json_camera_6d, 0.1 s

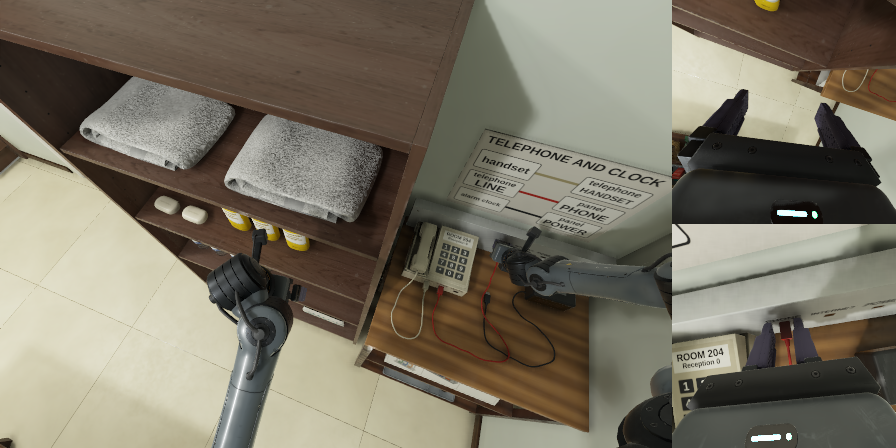R 520 71 991, 24 -21 95, 93 31 -17, 28. L -123 141 684, 13 25 96, 97 15 -17, 94. Base. Camera 1773, 0 -48 -88
{"right": {"position": [0.520, 0.071, 0.991], "rotation": [0.260, -0.928, -0.268, 0.934, 0.312, -0.173], "gripper": 0.028}, "left": {"position": [-0.123, 0.141, 0.684], "rotation": [0.192, -0.955, 0.226, 0.972, 0.154, -0.175], "gripper": 0.094}, "base": [0.000, 0.000, 0.000]}

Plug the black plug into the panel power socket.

{"right": {"position": [0.514, 0.079, 0.967], "rotation": [0.259, -0.928, -0.268, 0.934, 0.312, -0.174], "gripper": 0.028}, "left": {"position": [-0.122, 0.141, 0.684], "rotation": [0.192, -0.955, 0.226, 0.972, 0.154, -0.175], "gripper": 0.094}, "base": [0.000, 0.000, 0.000]}
